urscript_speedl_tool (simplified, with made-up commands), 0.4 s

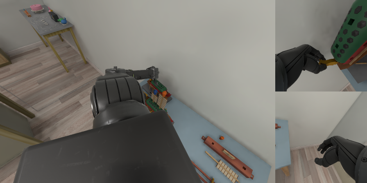R 417 537 -387, 2 97 25, 100 0 -7, 22, tips 13 22 104, 20 57 106, 5 57 105, -8 33 56, -18 33 50. L 113 656 679, -39 81 45, -76 0 -66, 8, tips 13 -28 104, 20 -48 106, 6 -49 105, -9 -36 47, -18 -35 43. Base. Head 73 52. Camera 789, 0 79 61, 100 0 0

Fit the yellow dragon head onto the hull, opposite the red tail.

right: speedl(in_tool([0.000, 0.000, 0.000, 0.00, 0.00, 0.00]), a=5)
right: rq_move(186)
right: set_thumb([0.000, 0.000, 0.000])
right: set_index([0.000, 0.000, 0.000])
right: set_middle([0.000, 0.000, 0.000])
right: set_ring([0.000, 0.000, 0.000])
right: set_little([0.000, 0.000, 0.000])
left: speedl(in_tool([0.002, -0.001, 0.004, 0.00, 0.00, 0.00]), a=5)
left: rq_move(255)
left: set_thumb([0.003, 0.000, 0.001])
left: set_index([0.000, 0.000, 0.000])
left: set_middle([0.000, 0.000, 0.000])
left: set_ring([0.000, 0.000, 0.000])
left: set_little([0.000, 0.000, 0.000])
set_base([0.000, 0.000, 0.000])
set_head([0.00, 0.00])
